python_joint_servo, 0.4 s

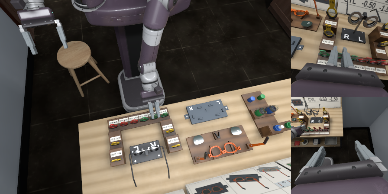R joints 89 -1 33 142 86 43 -1, 216 -362 322, 68 0 -73, 11 -99 10, 94. L joints -41 44 82 38 50 -42 166, 481 -25 81, 79 -1 -61, -1 -100 0, 17. Torso joints 854. Base. Camera 673 -118 782, -38 9 -92, 23 97 0
right.servo_j([1.551, -0.024, 0.583, 2.485, 1.493, 0.753, -0.013])
right.gripper.move(0.094)
left.servo_j([-0.714, 0.769, 1.438, 0.672, 0.873, -0.730, 2.890])
left.gripper.move(0.017)
torso.move(0.854)
base.move(0.000, 0.000, 0.000)

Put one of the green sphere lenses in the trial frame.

right.servo_j([1.550, -0.023, 0.583, 2.485, 1.494, 0.752, -0.013])
left.servo_j([-0.696, 0.626, 1.430, 0.759, 0.911, -0.686, 2.818])
left.gripper.move(0.008)
